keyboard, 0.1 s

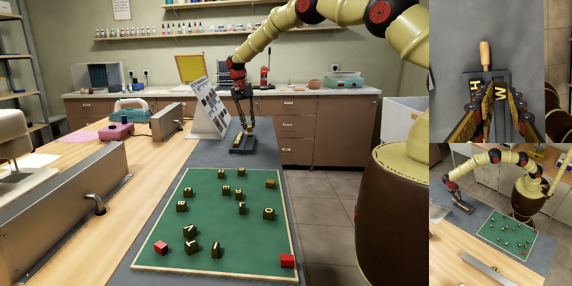R 145 321 1215, 20 98 -5, 96 -20 -21, 24. Base. Camera 400, -1 32 95, 100 4 0

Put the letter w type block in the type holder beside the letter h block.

> f6 x6
